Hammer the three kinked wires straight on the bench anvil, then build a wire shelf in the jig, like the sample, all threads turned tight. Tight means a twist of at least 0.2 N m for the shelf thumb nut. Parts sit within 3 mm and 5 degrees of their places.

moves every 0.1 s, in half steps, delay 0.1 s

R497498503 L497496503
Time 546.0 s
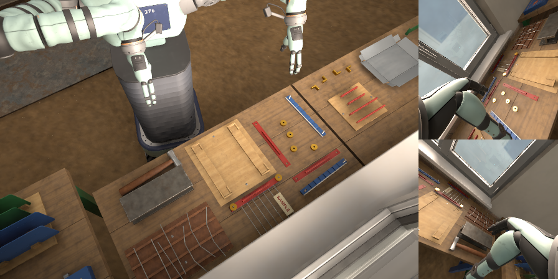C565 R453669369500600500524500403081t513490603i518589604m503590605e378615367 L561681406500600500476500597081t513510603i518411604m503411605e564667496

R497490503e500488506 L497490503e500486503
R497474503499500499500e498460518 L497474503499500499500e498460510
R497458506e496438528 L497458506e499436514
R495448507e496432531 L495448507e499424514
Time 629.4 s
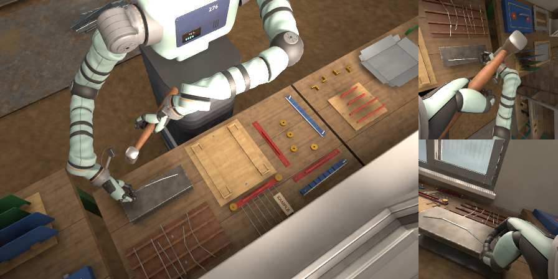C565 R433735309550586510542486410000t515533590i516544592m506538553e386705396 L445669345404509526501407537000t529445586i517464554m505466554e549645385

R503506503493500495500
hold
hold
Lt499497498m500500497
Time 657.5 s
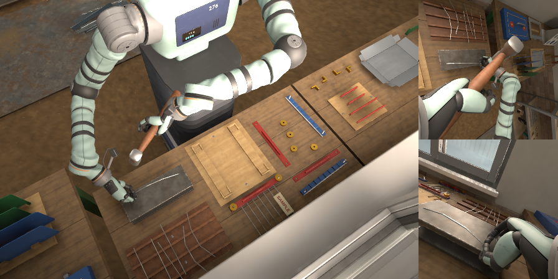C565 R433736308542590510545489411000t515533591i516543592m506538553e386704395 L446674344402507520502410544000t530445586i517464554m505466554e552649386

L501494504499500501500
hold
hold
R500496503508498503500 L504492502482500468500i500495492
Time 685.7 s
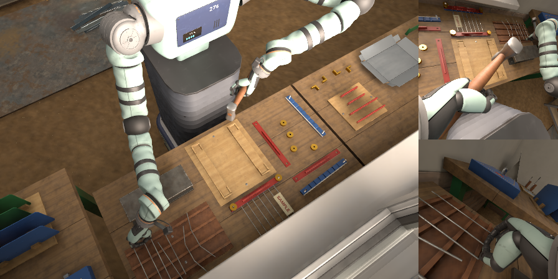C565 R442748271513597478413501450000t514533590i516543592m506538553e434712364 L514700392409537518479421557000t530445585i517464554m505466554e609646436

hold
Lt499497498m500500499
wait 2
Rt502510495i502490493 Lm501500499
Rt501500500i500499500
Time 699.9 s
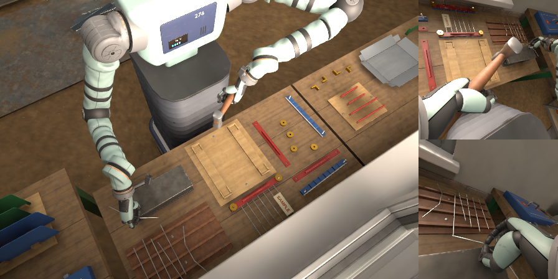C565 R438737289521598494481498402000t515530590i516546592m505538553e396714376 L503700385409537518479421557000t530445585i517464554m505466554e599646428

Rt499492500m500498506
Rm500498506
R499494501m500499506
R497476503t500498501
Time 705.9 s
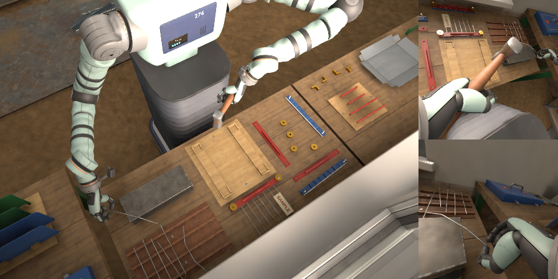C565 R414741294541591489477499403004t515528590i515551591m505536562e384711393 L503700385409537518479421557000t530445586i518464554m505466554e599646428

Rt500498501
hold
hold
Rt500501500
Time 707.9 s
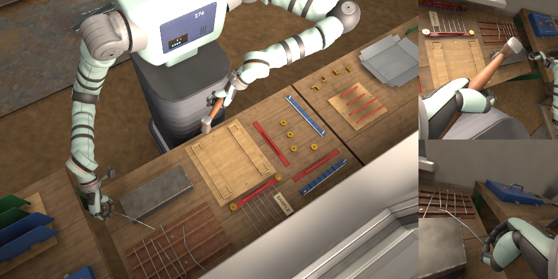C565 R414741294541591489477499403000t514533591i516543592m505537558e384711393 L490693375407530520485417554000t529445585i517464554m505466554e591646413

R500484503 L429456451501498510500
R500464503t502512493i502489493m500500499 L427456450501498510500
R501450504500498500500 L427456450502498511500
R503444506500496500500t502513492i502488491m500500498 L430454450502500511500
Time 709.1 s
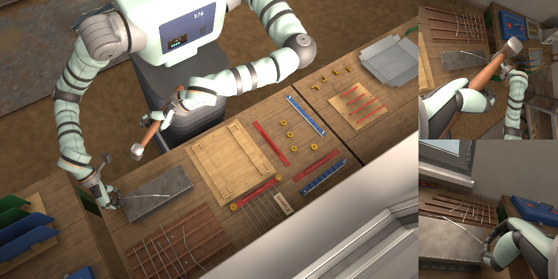C565 R425729303543590510518503402000t514533591i516543592m505538555e373703388 L448669346403508521503411545000t530445586i517464554m504466554e557644383

R531496526503466497500t503518488i504484487m500500499e494490478
R530498524503466497500
R523510520503474497500t503518487i504483486
R512526511501488499500t504519486i505483485m500500499
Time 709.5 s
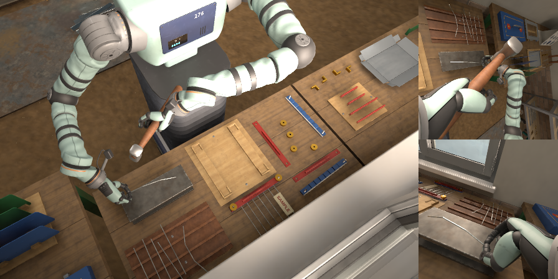C565 R432730308540588524544504410000t514533591i516543592m506538554e372701384 L448669345402508521503411546000t530445586i517464554m504466554e556644383

R505524506500496500500
hold
R500498503 Lt499497498
hold
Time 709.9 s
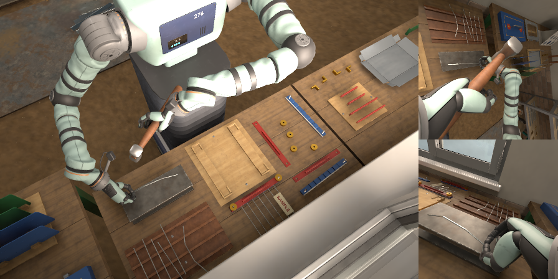C565 R433734309540588525546504411000t514533591i516543592m506538553e373702384 L447669345402508521503411546000t530445585i517464554m504466554e556644383

hold
R503500500500498497500 Lm501499499
R504504502500496494500
R504506502499496496500
R503506503
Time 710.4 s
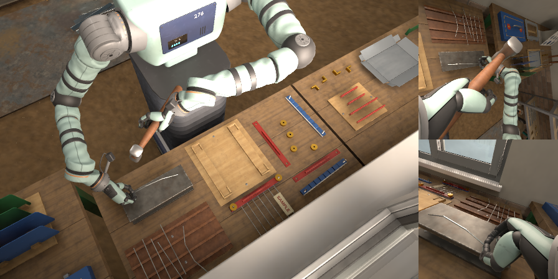C565 R433735309542587526548503412000t514533591i516543592m506538553e374703384 L447669345402508521503411546000t530445585i517464554m505466554e556644383

R503502503
R500498503500500500500 Lm500500499
R500496503
hold
Lm499500499
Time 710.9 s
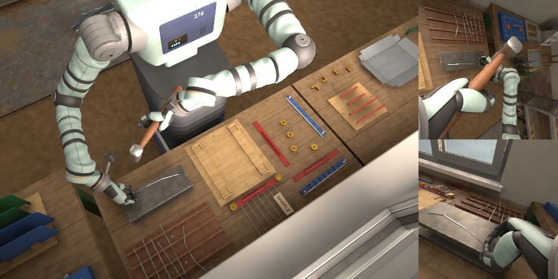C565 R433736309542587526548503412000t514533591i516543592m506538553e374703384 L448669345402508521503411546000t530445585i517464554m504466554e556644383

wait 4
R503498503
hold
hold
R501496501500498503500 L503510503482502468500m501500499
R501496501501496504500 L506544500469500442500
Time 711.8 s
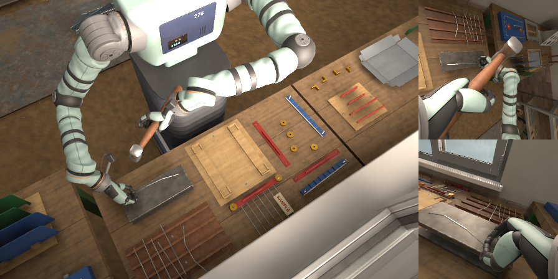C565 R434736309541587526549503413000t514533591i516543592m506538553e374703384 L448671345404518521495414550000t530445585i517464554m504466554e554639382

R498496504500498503500 L503654497478498458500
R498498504 L501772499
L504828502
L504788507
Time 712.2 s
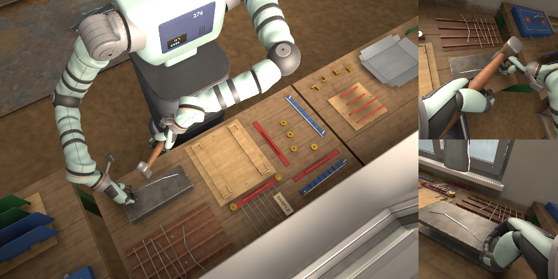C565 R433736309540588527549504413000t514533591i516543592m506538553e374702383 L448723344409536519480420557000t530445585i517464554m505466554e545662382

R503496503499500501500 L502546509
R501496504499500501500 L500294506499498501500t499497498m500500498
L495186507514498528500
L491188511524500554500
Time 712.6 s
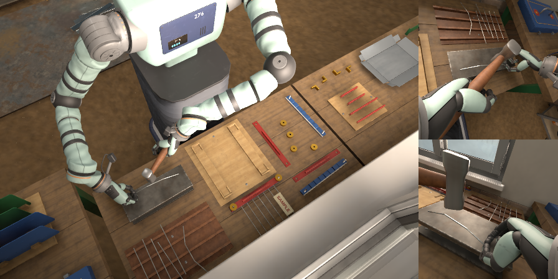C565 R434736309540588527549504413000t514533591i516543592m506538553e374702383 L448698344406528518486417553000t529445585i517465554m505466554e551651382

L495302510519504542500m499500498
L501426507506504519500
L501484501
hold
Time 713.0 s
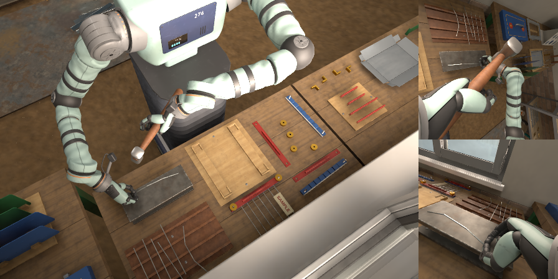C565 R434736309539588527549504413000t514533591i516543592m506538553e374702383 L447673345403509521502411546000t529445585i517465554m504466553e556646383

hold
R500496503499500501500
Li501495493m500499499
hold
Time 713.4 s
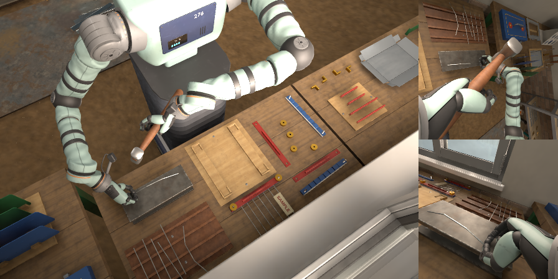C565 R434736309539588526549504413000t514533591i516543592m506538553e374702383 L447673345403508521503411546000t529445585i517465554m504466553e556646383

L500496503496500496500
R500496503493500498500 L503492500480498469500m501500499
R498496504487502495500 L504514499467496446500
L503634497476496459500
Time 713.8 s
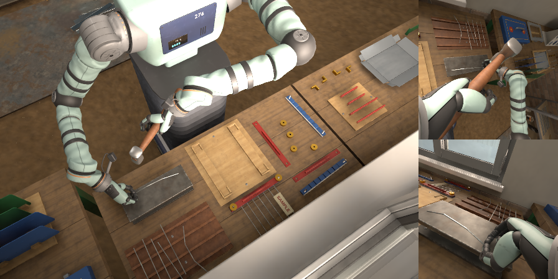C565 R434736309540589523549501413000t514533591i516543592m506538553e374703384 L448674344405524519489416554000t529445585i518464554m505466554e554640382

L501766499t499496498
L503826500
L504788504497500500500
R500496503499500501500 L502548509e488534508
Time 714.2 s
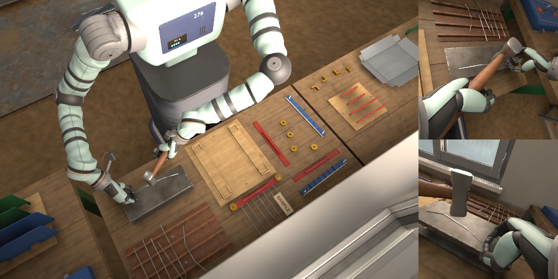C565 R434736308541589521549499413000t515533591i516543592m506538553e375704386 L448736343408535517481421558000t529444585i518464554m505466554e541671384

R500496506 L501296507499498501500e545364472
R500496506499500501500 L495186507514498528500t500498498e570340485
L489188512526500552500
L497302511519504542500t499498499m499499498
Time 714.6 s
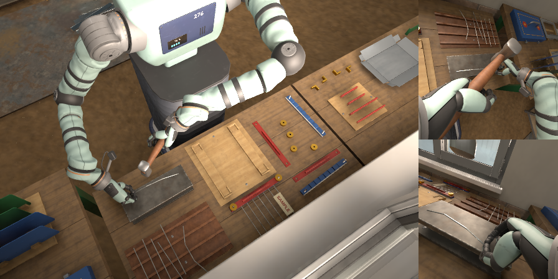C565 R433736309540589521549498413000t515533591i516543592m506538553e375704387 L447682344403516517494413550000t530445585i518464554m505466554e554644382

L503428506
Li500496492
hold
L498494504497500503500
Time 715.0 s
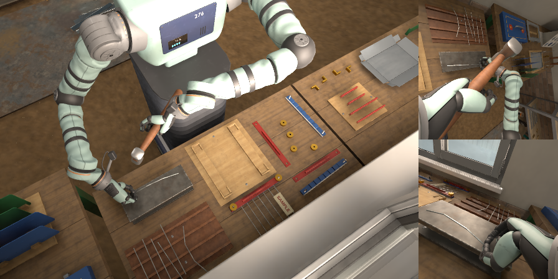C565 R433736309540589521549498413000t515533591i516543592m506538553e375704387 L447673345402508519502412547000t530445586i517464554m504466554e556644383

Lm500500499
hold
hold
R501496501497500500500 L506494500483500469500
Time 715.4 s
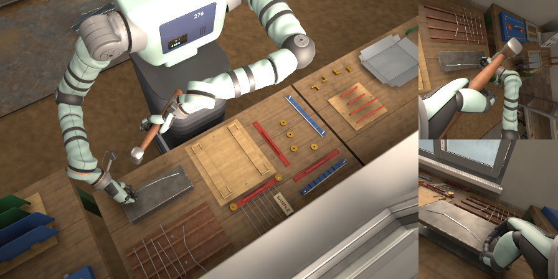C565 R433736309540589521549498413000t515533591i516543592m506538553e375704387 L447673345402507519503412547000t530445586i517464554m504466554e556644383

R501496501494502500500 L507516499470500443500m501500499
L503636497478498461500
L501766499491498487500
L504820502497500497500
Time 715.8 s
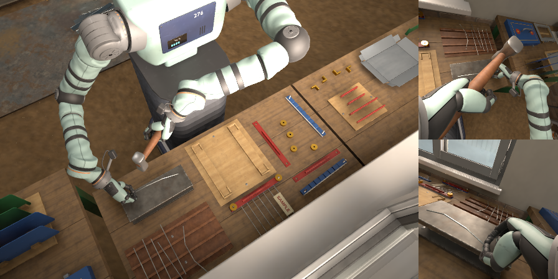C565 R433736309541590518548496412000t515533591i516543592m506538553e375704388 L448695344408535516480421558000t529445586i517464554m505466554e550636381

L504790504i501496491
R501496504499500501500 L501574510e489576521
R500496506497500503500 L501320507499498499500e546406482
R500496506 L498198504510498523500
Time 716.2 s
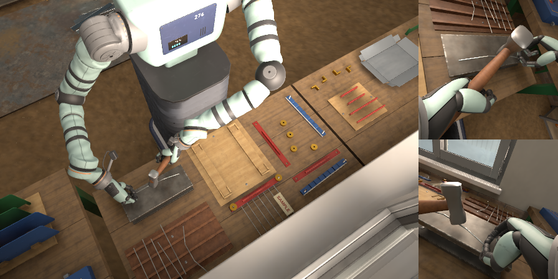C565 R434736309540590517548496412000t515533591i516543592m506538553e375705388 L449720343408535516480421558000t530445586i517465554m505466554e547662382

L491178508523500552500i501495492
L495276510520502546500m499499498
L501406507509504522500
hold
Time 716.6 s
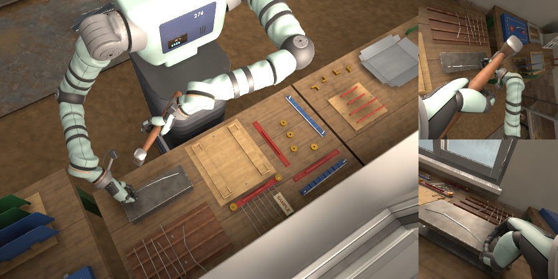C565 R434736309539590517548496412000t515533591i516543592m506538553e375705388 L448674345402508518502412547000t530445586i518465554m504466554e556646383

L499494501
Lm500500499
L501494504499500501500
hold
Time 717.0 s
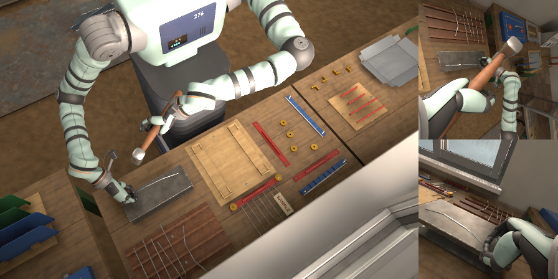C565 R433736309539590517548496412000t515533591i516543592m506538553e375705388 L447673344402506519503412547000t530445586i518465554m504466554e556647383

Li500495493
L500496503497500497500
R501496501497500500500 L501496501484502471500
R500496503494502500500 L504504502472502439500i501495493
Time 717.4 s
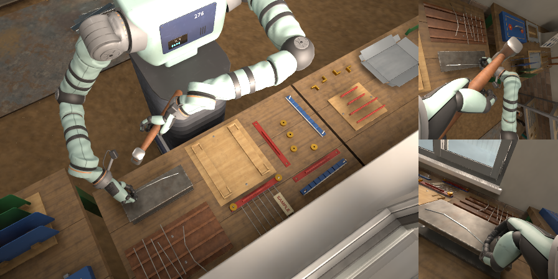C565 R434736309539590517548496412000t515533591i516543592m506538553e375705388 L447674344402510519500412548000t530445586i517465554m504466554e556646383

L504608499476500449500
L501744499488500478500m501500499
L503814500
R504496499499500501500 L506814503
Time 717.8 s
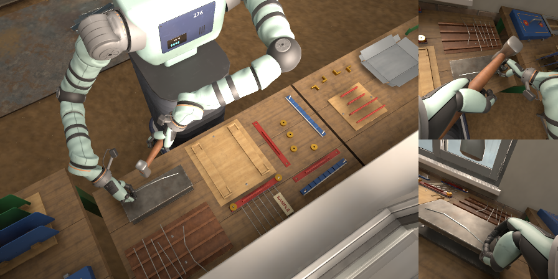C565 R433736309540591515547494412000t515533591i516543592m506538553e376705389 L448719343409538518478422558000t529445586i518464554m505466554e544658381

L502622509e479610530
R500496506497500503500 L500360508e537432488
L500210503497496497500i500495493e553314466
R500496503 L500168506e536280483
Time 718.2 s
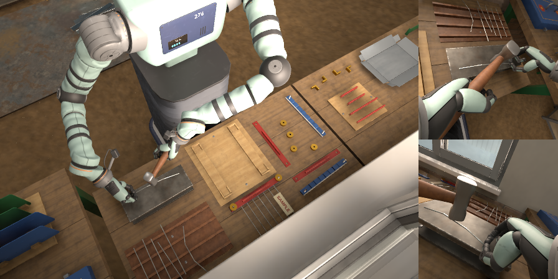C565 R433736309539591514547493412000t515533591i516543592m506538553e376705390 L449706343409539515476422559000t530445586i517464554m505466554e548652381

L498338510m499499498e511396498
R501496501499500501500 L497614506e487584501
Rt503519487i505482484 L500782500t499498498e467700511
L501820501e440722541
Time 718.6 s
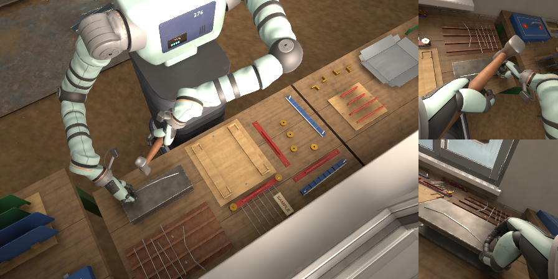C565 R433736309538592513547493412000t515533591i516543592m506538553e376705390 L448716343409539516477422558000t529445585i517464554m504466554e546659382

R501496501500500503500 L500672508e466638539
R500496506498500504500 L501408510
L501234504505498512500e562352468
R500496503499500501500 L494176508522500542500e564354485
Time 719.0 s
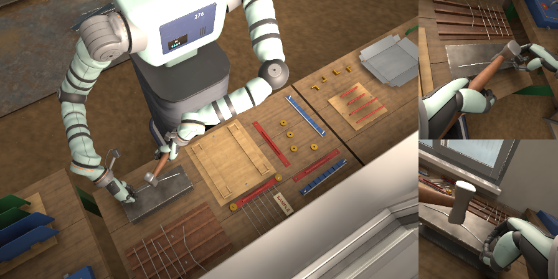C565 R433736309536592513547494412000t515533591i516543592m506538553e376705389 L449719343409538516478422558000t529445585i517464554m504466553e545670385

L491230511524504551500i501496492m501500499e548418502
L498360507513504532500e524476505
L500458503e504502502
Li501496492e500506500
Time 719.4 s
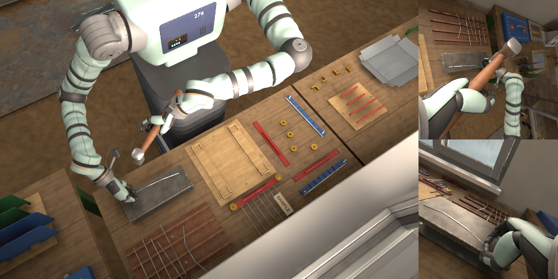C565 R433736309536592513547494412000t515533591i516543592m506538553e376705389 L447674345402511519500412547000t529445585i517464554m505466554e555648383

hold
Lm500501499
L501494504
Lt499497499
Lm500500499
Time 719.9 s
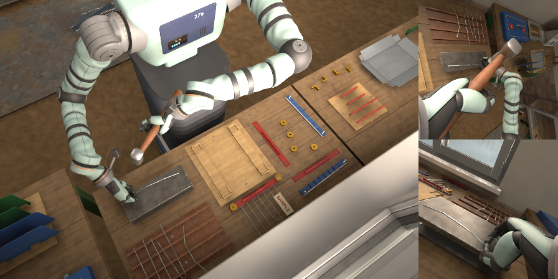C565 R433736309536592513547494412000t515533591i516543592m506538553e376705389 L447674345402510520500411547000t529445585i518464554m505466554e555649383

R500496503496500498500 L501492501491500490500
R500496503489502497500 L506486500475500466500
R497496503489502497500e517512522 L506550500471498459500
L501690499483498475500
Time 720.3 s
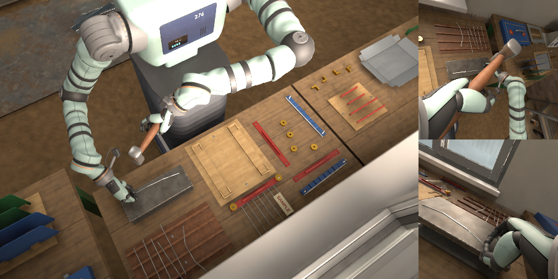C565 R433736308538592508546489412000t515533591i516543592m506538553e377706391 L448675344405527517487418556000t529446586i518464554m505466554e554641382

R500498503497500500500 L501794499
L503824503
L502720509
R501496504498500504500 L501466510t499497498e509478492
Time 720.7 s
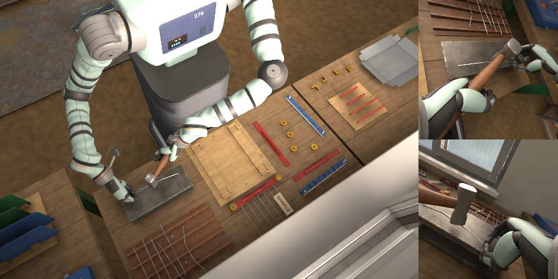C565 R433736308538592506546487412000t515533591i516543592m506538553e378707393 L448737344407533517483421559000t529445586i518464554m505466554e543677387

L503258503i501496492e550338457
L501176501e541280465
R500496503499500501500 L497246508
L495500510m499499499
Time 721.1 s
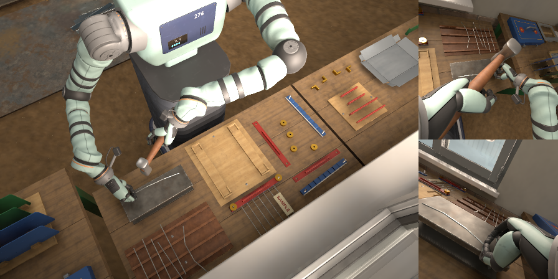C565 R433736308536593505546487412000t515533591i516543592m506538553e379707393 L448683344407535515480422559000t529445586i518465554m505467554e551639381

L499730501
L501816501i500495492
L501760507
R501496504497500503500 L501518510e496512504
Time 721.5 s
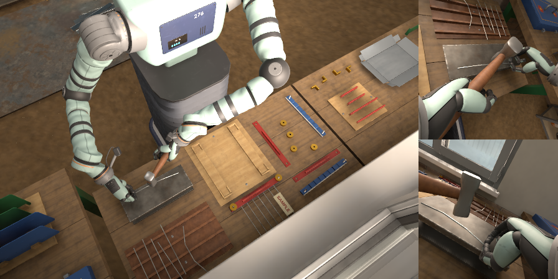C565 R433736308536593505546487412000t515533591i516543592m506538553e378708393 L448737343407533517483421559000t529445586i517465554m504466554e543676387

R500496506497500506500 L501286504499498501500m501500498e548362464
L498186504509498519500
L495190510517500536500
L495302510513504529500
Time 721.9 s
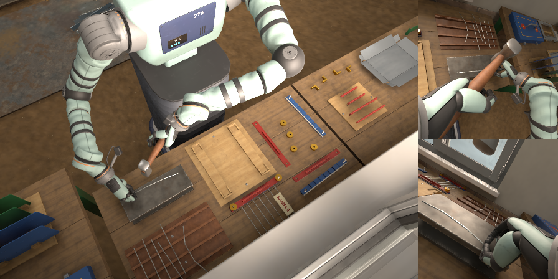C565 R433736308534594504547487412000t515533591i516543592m506538553e379708393 L448690344404524515488417555000t529445586i517465554m504466554e552653382

L498426507
hold
hold
hold
